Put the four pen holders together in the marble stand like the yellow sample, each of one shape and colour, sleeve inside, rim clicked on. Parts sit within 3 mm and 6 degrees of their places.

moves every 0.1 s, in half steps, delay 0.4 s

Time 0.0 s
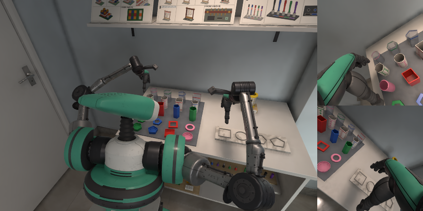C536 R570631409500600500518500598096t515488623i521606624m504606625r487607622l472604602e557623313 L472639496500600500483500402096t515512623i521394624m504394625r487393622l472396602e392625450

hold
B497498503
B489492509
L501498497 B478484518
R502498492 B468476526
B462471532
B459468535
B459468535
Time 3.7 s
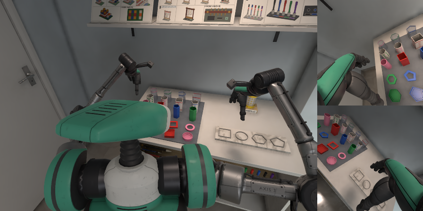C536 R576615396500600500500500600096t515488623i521606624m504606625r487607622l472604602e593613305 L464623463500600500501500400096t515512623i521394624m504394625r487393622l472396602e405626404

E464500
E439500
E428501
E441501
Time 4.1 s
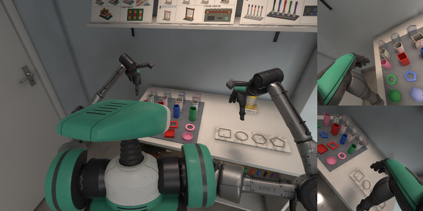C536 R575615397500600500500500600096t515488623i521606624m504606625r487607622l472604602e593614305 L464623464499600500501500400096t515512623i521394624m504394625r487393622l472396602e406627404

hold
hold
hold
hold
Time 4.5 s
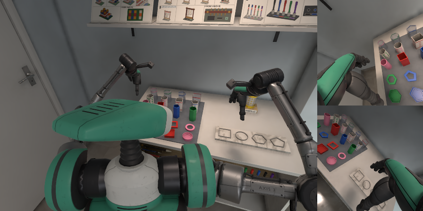C536 R576615397500600500500500600096t515488623i521606624m504606625r487607622l472604602e593614305 L464623463499600501501501400096t515512623i521394624m504394625r487393622l472396602e406626404

hold
hold
hold
hold
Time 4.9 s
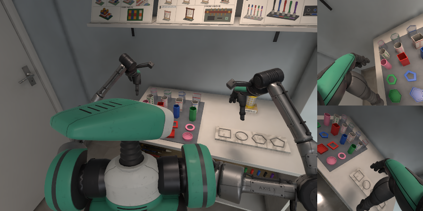C536 R576615397500600500500500600096t515488623i521606624m504606625r487607622l472604602e593614305 L464623463499600501501501400096t515512623i521394624m504394625r487393622l472396602e406626404

Ri501500500r500489501l500498501
Ri502500500m501500500r500458494l502476507
Rm502500500r502436467l506446496
Ri502500500m502500500r503448447l507438468
Rr502476454l504461454
Rr501496475l502487462
Rr500500493l500501483
hold
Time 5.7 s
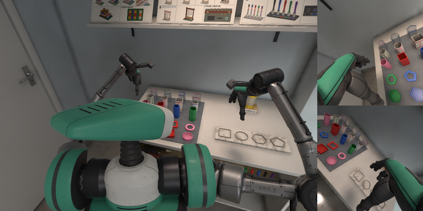C536 R576615397500600500500500600096t515488623i523605624m505606625r488565615l474579609e593614305 L464623463499600501501501400096t515512623i521394624m504394625r487393622l472396602e406626404

Rr500500498 L488498501
Rl501500499 L472500503e470490493
L446500505499500498500e452492489
L419498509e441502485
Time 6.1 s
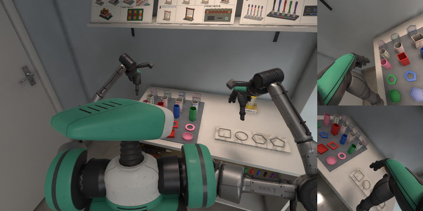C536 R576615397500600500500500600096t515488623i524605624m506606625r490540568l478539562e593614305 L464623463499600501501501400096t515512623i521394624m504394625r487393622l472396602e406626404

L401500512e440512483
L394500515e436512478
L391500515e438510474
L390498513
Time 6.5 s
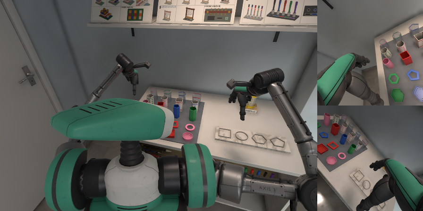C536 R576615397500600500500500600096t515488623i524605624m506606625r490540566l479539560e593614305 L459623464499600501501501400096t515512623i521394624m504394625r487393622l472396602e400625403

L390498513
L391502515
L391500515
L391500515
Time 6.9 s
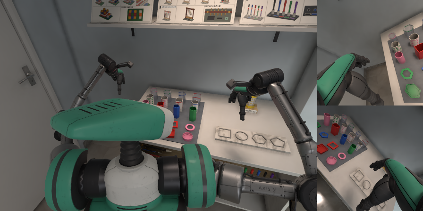C536 R576615397500600500500500600096t515488623i524605624m506606625r490540566l479539560e593614305 L437623468500600500501500400096t515512623i521394624m504394625r487393622l472396602e387628399

L392498514
L397500513
L416500511
L440500508
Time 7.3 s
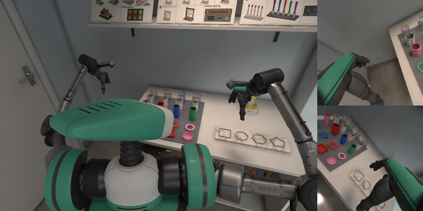C536 R575615397500600500500500600096t515488623i524605624m506606625r490540566l479539560e593614305 L414623471500600500501500400096t515512623i521394624m504394625r487393622l472396602e377629393

L468498504
L486498501
L497498500
hold
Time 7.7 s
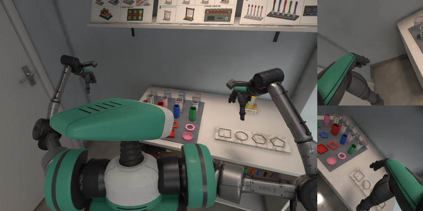C536 R575615396500600500500500600096t515488623i524605624m506606625r490540566l479539560e593614305 L393623474500600500500500400096t515512623i521394624m504394625r487393622l472396602e371629389

hold
hold
hold
R498502501
R498506507500500503500e506508511
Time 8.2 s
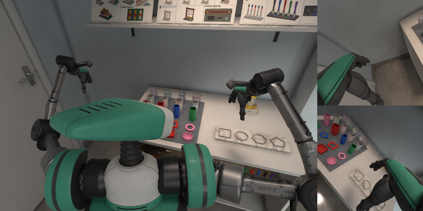C536 R576615397500600500500500600096t515488623i524605624m506606625r490540566l479539560e593614305 L389623475500600500501500400096t515512623i521394624m504394625r487393622l472396602e370629389

R495512516499502508500e513516523 Le495496496
R492518529498502514500e517522535
R485524539496502515500e520524543
R475530547496504518500e521528554
R465534554495504519500e521532567
R454538562495502519500e518532577
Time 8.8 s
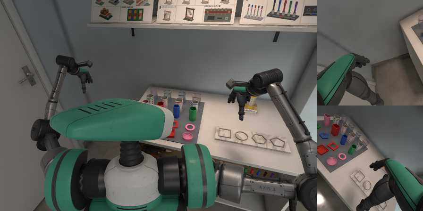C536 R575616398497600500501500600096t515488623i524605624m506606625r490540566l479539560e594615307 L389623475500600500501500400096t515512623i521394624m504394625r487393622l472396602e370629388

R440540570492502519500e514532592
R424540572490502517500e508528600
R409540572490502513500e498522607
R396538571489500508500e489516614
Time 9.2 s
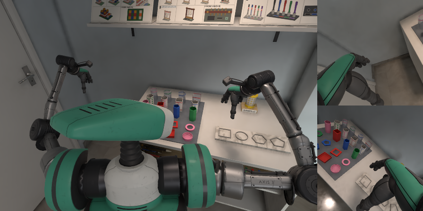C536 R570622408484599497503503600096t515488623i524605624m506606625r490540566l479539560e598621318 L389623475500600500501500400096t515512623i521394624m504394625r487393622l472396602e370628388

R382536567491500504500e478504617
R374534558493502500500e466494614
R368532547494502495500e456488611
R365530540496502491500e445476607
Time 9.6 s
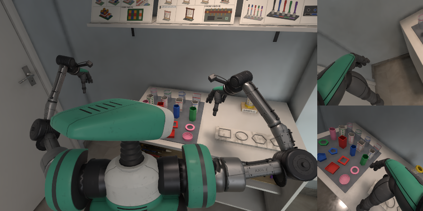C536 R555631423472596491503511599096t515488623i524605624m506606625r490540566l479539560e600627339 L389623475500600500501500400096t515512623i521394624m504394625r487393622l472396602e370629388

R367528530499502488500e438470597
R375528520504502485500e432466586
R383526511507502482500e432458572
R395528507510502483500e430456560
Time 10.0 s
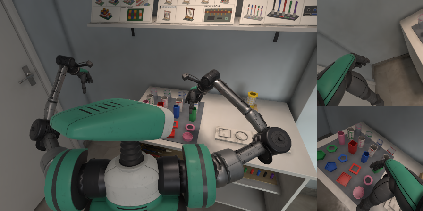C536 R529638436472595484503518598096t515488623i524605624m506606625r490540566l479539560e594627364 L389623475500600500501500400096t515512623i521394624m504394625r487393622l472396602e370628388

R408524504511504484500e430458550
R420524500514504485500e434468542
R433520498514502485500e440470533
R448516497513502488500e447468523
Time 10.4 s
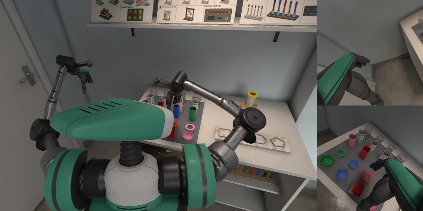C536 R503644442482597485507517598096t515488623i524605624m506606625r490540566l479539560e580619383 L389623475500600500501500400096t515512623i521394624m504394625r487393622l472396602e370628388

R459512499510502490500e459474516
R472508499508500494500e470484510
R482508499506500495500e480492507
Re488496504
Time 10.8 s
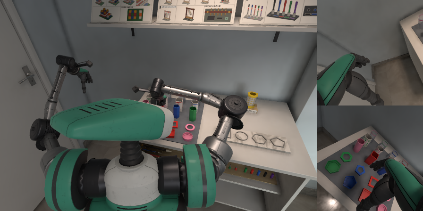C536 R486649443494600493510507599096t515488623i524605624m506606625r490540566l479539560e566612392 L389623475500600500501500400096t515512623i521394624m504394625r487393622l472396602e370628388

hold
hold
hold
hold
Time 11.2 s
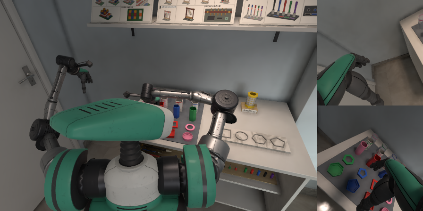C536 R480651443500600500512501599096t515488623i524605624m506606625r490540566l479539560e559608395 L389623475500600500501500400096t515512623i521394624m504394625r487393622l472396602e370628388

R500516503t500505501i500491501m500494500
R501538504t500511501i500486501m500489500
R502568509t500511501i500486500m500488500e500522507
R502588513t500513500i500489500m500488500
R501598514t500507500i500495500m500490500
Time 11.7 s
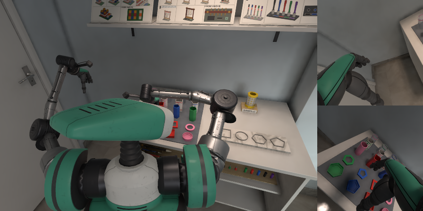C536 R480652443500600500512500599096t515488623i524605624m506606625r490540566l479539560e559607395 L389623475500600500501500400096t515512623i521394624m504394625r487393622l472396602e370628388

R501598514t500506500i500497500m500495500
R500576510m501500500
R500550507t500510500i500495500m500497500r500501499l500500499e496518505
R501524504t500502500i500499500m500498500r500501500
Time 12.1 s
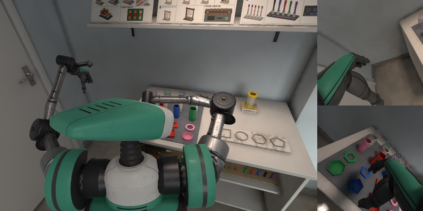C536 R480664446500600500512500599076t515500624i524589625m506593625r490540566l479539560e559612397 L389623475500600500501500400096t515512623i521394624m504394625r487393622l472396602e370628388

R500508500t500507500i500497500m500495500r500500499
Rt500497500i500502500m500499500r500500501
hold
R503500500m500501500
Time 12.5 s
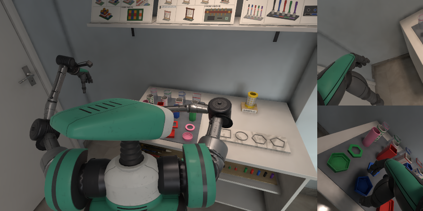C536 R480681448500600500512500599065t515507624i524586625m506589625r490540566l479539560e558620399 L389623475500600500501500400096t515512623i521394624m504394625r487393622l472396602e370628388

R505510504m500501500
R509522506500502500500
R508528504
R504526502
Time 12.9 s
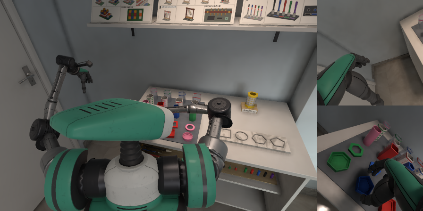C536 R480682448500600500512500599061t515509624i524585625m506585625r490540566l479539559e558620399 L389623475500600500501500400096t515512623i521394624m504394625r487393622l472396602e370628388

R500516500
hold
hold
Rt500503500i500497500m500497500
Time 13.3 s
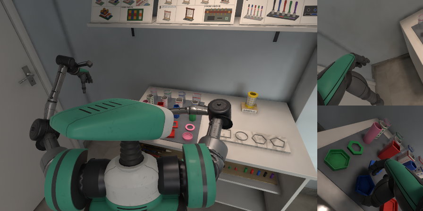C536 R481686449500600500512500599063t515508624i524586625m506586625r490540566l479539559e558622399 L389623475500600500501500400096t515512623i521394624m504394625r487393622l472396602e370628388

Rt500505500i500495500m500495500
Rt500505500i500495500m500495500
Rt500505500i500495500m500495500
Rt500504500i500495500m500495500
Rt500499500i500495500m500495500
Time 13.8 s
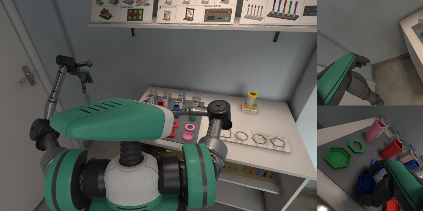C536 R481688449500600500512500599062t515508624i524585625m506586625r490540566l479539559e558623399 L389623475500600500501500400096t515512623i521394624m504394625r487393622l472396602e370628388

Rt500502500i500499500m500499500
Rt500509499i499498500m500498499r500500498l500500499
Rt501516498i499496499m500496498r500500497l500500497
Rt501516498i499494499m500494498l501500497
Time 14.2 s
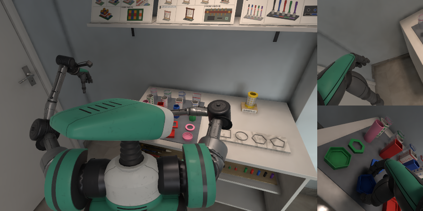C536 R481688449500600500512500599052t515512624i524580625m506580625r490540566l479539559e558623399 L389623475500600500501500400096t515512623i521394624m504394625r487393622l472396602e370628388

R502496499t501515498i499492499m500492498r500500497
R502482499r500500497l501501498
R506464498m500492499l501500498
R528460497r500500497l500500498e530478483
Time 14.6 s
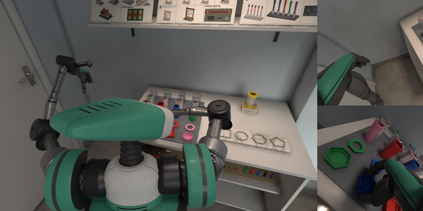C536 R481688449500600500512500599050t515514624i524579625m506579625r490540565l479539558e558623399 L389623475500600500501500400096t515512623i521394624m504394625r487393622l472396602e370628388

R556466491r500500497l500500498e550478470
R584476484
R601486481500502500500r500501497l500501498
R610494479500504500500
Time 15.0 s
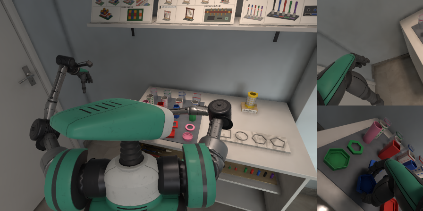C536 R482684449500600500512500599049t515514624i524578625m506579625r490540561l479540555e559622399 L389623475500600500501500400096t515512623i521394624m504394625r487393622l472396602e370628388

R610496479
R610498479500504500500e574510416
R610498479r499501499l500501499
R611498478499504498500
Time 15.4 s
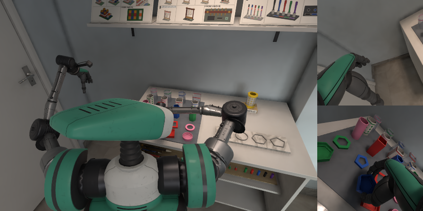C536 R497679446500600500513500599049t515514624i524578625m506579625r490540559l479540553e573620389 L389623475500600500501500400096t515512623i521394624m504394625r487393622l472396602e370628388

R613500480499504498500
R611500481499504498500r500502499
R610498479500504500500
R610498479500506500500
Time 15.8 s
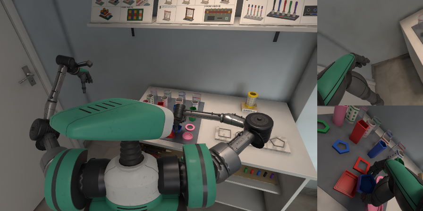C536 R520679441499600501516499599049t515514624i524578625m506579625r490541557l479541552e590622371 L389623475500600500501500400096t515512623i521394624m504394625r487393622l472396602e370628388

R611498481
R611498481499504498500e508526414
R611498481499504498500e502528420
R610498479500504500500e498528428
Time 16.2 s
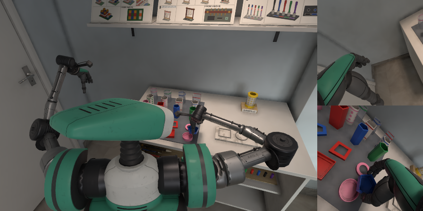C536 R544679436500600500518500598049t515514624i524578625m506579625r490543556l478542551e599629350 L389623475500600500501500400096t515512623i521394624m504394625r487393622l472396602e370628388

R611496481502504499500e494522436
R613498480500506497500e493518448
R610498479e493514458
R610498479500504500500e493510465
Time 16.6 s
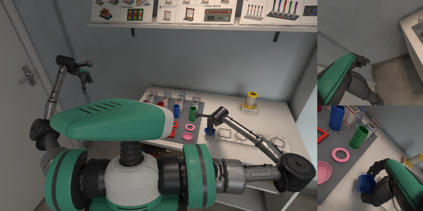C536 R567679432500600500521500598049t515514624i524578625m506579625r490543556l478542551e601634332 L389623475500600500501500400096t515512623i521394624m504394625r487393622l472396602e370629388

R611498481500504500500e494510472
R613498480500506500500e495508484
R610498479e497504490
R610498479500504497500e498502494
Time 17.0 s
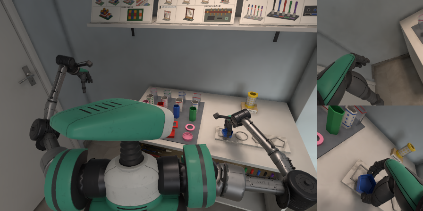C536 R590679427500600500524500597049t515514624i524578625m506579625r490543556l478542551e599638320 L389623475500600500501500400096t515512623i521394624m504394625r487393622l472396602e370628388

R610498479500504497500e500502500
R610498479499506498500e502500509
R610500479e504498519
R607500482502504499500
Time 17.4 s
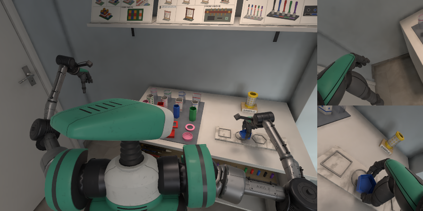C536 R610678423499600500527500596049t515514624i524578625m506579625r490543556l478542551e598640316 L389623475500600500501500400096t515512623i521394624m504394625r487393622l472396602e370628388

R598506481502506499500
R572510486
R544516492
R520510497
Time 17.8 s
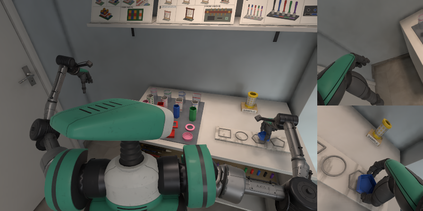C536 R636678417500600500530501595049t515514624i524578625m506579625r490543556l478542551e599640318 L389623475500600500501500400096t515512623i521394624m504394625r487393622l472396602e370628388

R506504498t500515498i500492499
hold
hold
R500508503499498498500
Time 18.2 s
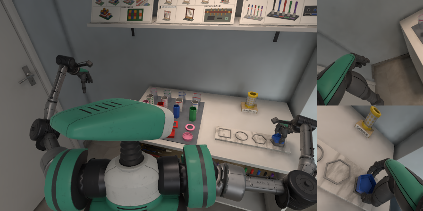C536 R652681414500600500532500595049t515514624i524578625m506579625r490543556l478542551e600638322 L389623475500600500501500400096t515512623i521394624m504394625r487393622l472396602e370628388

R501516504
R501518504
R500514503
R498512501
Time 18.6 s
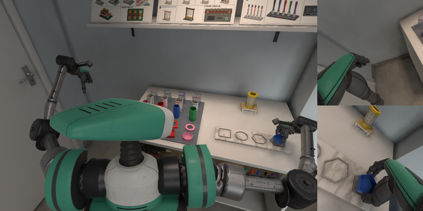C536 R653681414500600500532500595049t515514624i524578625m506579625r490543556l478542551e600638322 L389623475500600500501500400096t515512623i521394624m504394625r487393622l472396602e370628388

R499510498
R499508498
R500506500
R500504500
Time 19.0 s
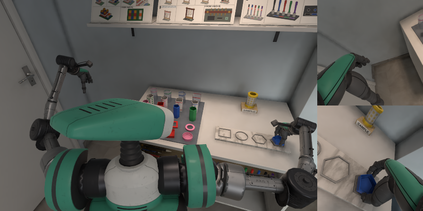C536 R653685415501600500531500595049t515514624i525578625m506579625r490543556l478542551e600638323 L389623475500600500501500400096t515512623i521394624m504394625r487393622l472396602e370628388

hold
hold
hold
Rt502511499i499495500m500494499
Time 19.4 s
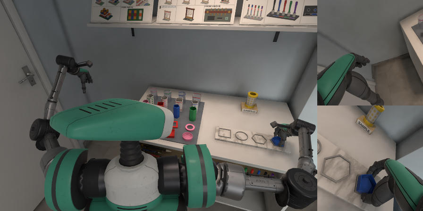C536 R653686415501600500531500595049t514514624i525578625m506579625r490543556l478542551e600638323 L389623475500600500501500400096t515512623i521394624m504394625r487393622l472396602e370628388

Rt501504500i499498500m500498500
Rt500499500i500501500m500501500
Rt500499500i500501500m500501500
Rt500498500i500502500m500502500
Rt500498500i500502500m500502500
Rt500495500i500506500m500505500r500499501l500499501
Rt500496500r500499502
Ri499504500r500498506l501498505
Ri499501500r500499504l501499504
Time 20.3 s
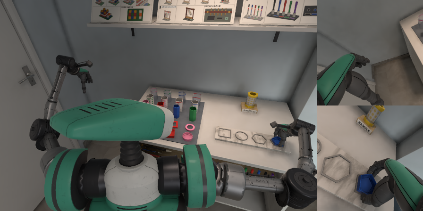C536 R653687415501600500531500595053t515512624i525580625m506581626r490543556l478542551e600638323 L389623475500600500501500400096t515512623i521394624m504394625r487393622l472396602e370628388

R500496500r500497504l501498504
R496482501r500499505l500500504
R487466502t500498500i500502500m500503500l500500504
R462466506t500497500i500504500m500504500e496506485
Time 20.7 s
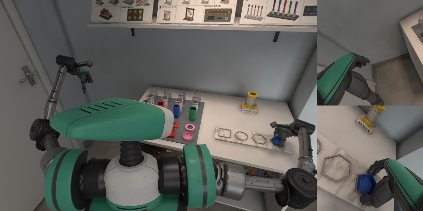C536 R653687415501600500531500595062t515508624i524585625m506585626r490541560l478540554e600638323 L389623475500600500501500400096t515512623i521394624m504394625r487393622l472396602e370628388

R436476511e495510476
R412488516r500500501e495512476
R397494520
R389498522
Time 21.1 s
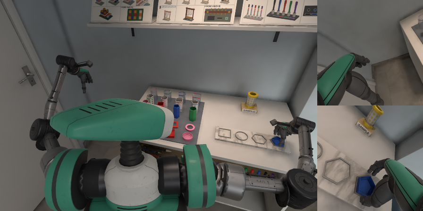C536 R651682415501600500531500595064t515507624i524586625m506587626r490540565l478539559e600638322 L389623475500600500501500400096t515512623i521394624m504394625r487393622l472396602e370628388

R386498521
R387500520
R389498522e499500506
R389498522e502500513
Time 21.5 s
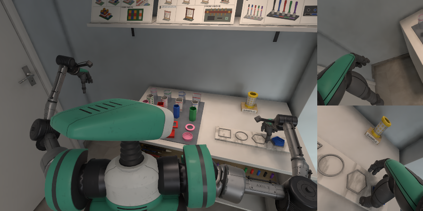C536 R632680419501600500532500595069t515505624i524589625m506589625r490540566l478539559e599640318 L389623475500600500501500400096t515512623i521394624m504394625r487393622l472396602e370629388

R389498522e505494524
R389498522500500503500e506492531
R389500519
R389498522
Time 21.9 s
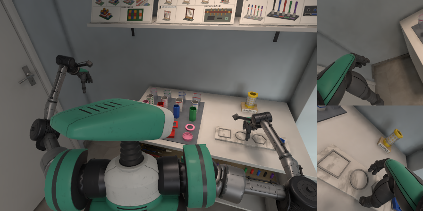C536 R609680424501600500532500595069t515505624i524589625m506589625r490540566l478539559e598639317 L389623475500600500501500400096t515512623i521394624m504394625r487393622l472396602e370628388

R389498522
R389498522
R387498520
R387498520
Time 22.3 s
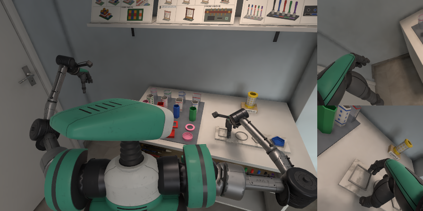C536 R585679429501600500532500595069t515505624i524589625m506589625r490540566l478539559e600637323 L389623475500600500501500400096t515512623i521394624m504394625r487393622l472396602e370628388

R389498522
R390498521
R389498519e471468597
R387498520501500502500e457468603
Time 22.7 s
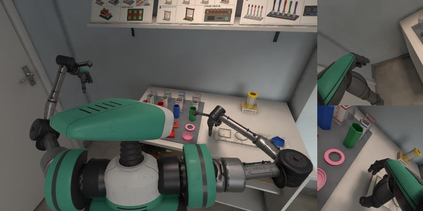C536 R562679434501600500532500595069t515505624i524589625m506589625r490540566l478539559e601632337 L389623475500600500501500400096t515512623i521394624m504394625r487393622l472396602e370628388

R389498522e449470601
R390500521e439478599
R390496521e432478592
R387496520e419476589
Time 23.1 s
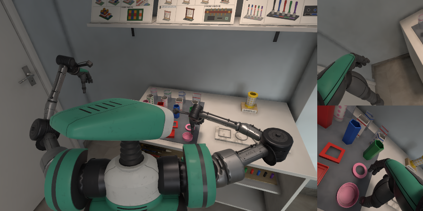C536 R539679439501600500532500595069t515505624i524589625m506589625r490540566l478539559e597627357 L389623475500600500501500400096t515512623i521394624m504394625r487393622l472396602e370628388

R387498520
R390500521498502501500
R390498521
R390496521e402496557
